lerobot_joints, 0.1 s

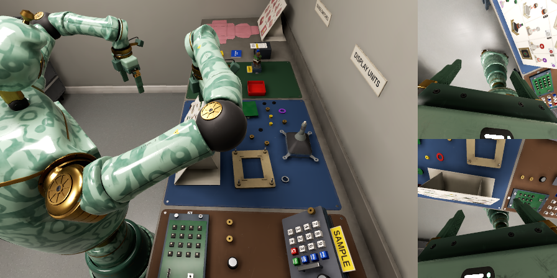R joints 121 34 -101 95 -105 113 -134, 461 -159 372, 1 0 -100, -40 -92 0, 110. L joints 123 49 -104 117 145 -108 100, 391 206 337, 0 0 -100, 0 -100 0, 110. Torso joints 418. Base. Camera 70 -620 848, 45 54 -71, 73 -68 -5
{"right_j1.pos": 120.8, "right_j2.pos": 34.1, "right_j3.pos": -101.0, "right_j4.pos": 95.5, "right_j5.pos": -105.0, "right_j6.pos": 112.8, "right_j7.pos": -133.9, "right_grip.pos": 100, "left_j1.pos": 122.7, "left_j2.pos": 48.5, "left_j3.pos": -104.1, "left_j4.pos": 116.7, "left_j5.pos": 144.9, "left_j6.pos": -107.8, "left_j7.pos": 100.2, "left_grip.pos": 100, "t1.pos": 418.2, "forward.pos": 0.0, "left.pos": 0.0, "turn_left.pos": 0.0}

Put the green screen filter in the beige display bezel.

{"right_j1.pos": 120.8, "right_j2.pos": 34.1, "right_j3.pos": -101.0, "right_j4.pos": 95.4, "right_j5.pos": -105.0, "right_j6.pos": 112.8, "right_j7.pos": -133.9, "right_grip.pos": 100, "left_j1.pos": 122.7, "left_j2.pos": 48.6, "left_j3.pos": -104.1, "left_j4.pos": 116.7, "left_j5.pos": 144.9, "left_j6.pos": -107.8, "left_j7.pos": 100.1, "left_grip.pos": 100, "t1.pos": 418.2, "forward.pos": 25.8, "left.pos": 20.5, "turn_left.pos": -0.1}
